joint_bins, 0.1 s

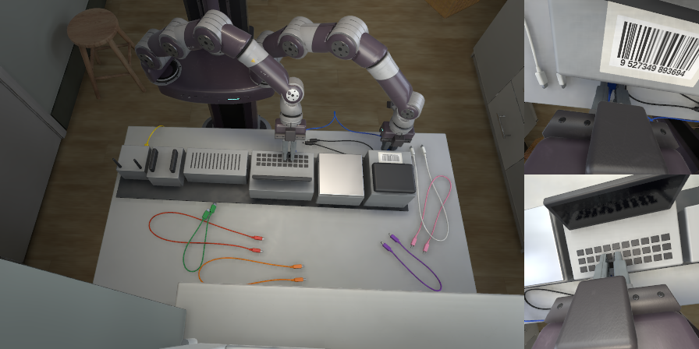R joints -66 50 -4 77 -38 50 90, 382 270 99, 51 0 -86, -2 -100 -1, 13. L joints 61 44 7 77 8 49 -67, 321 612 48, 11 -1 -99, -2 -100 1, 15. Torso joints 621. Base. Camera 918 228 1139, -41 -4 -91, -4 100 -2

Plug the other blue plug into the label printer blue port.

128 128 128 128 128 128 128 34 128 128 128 128 128 128 128 1 128 128 128 128
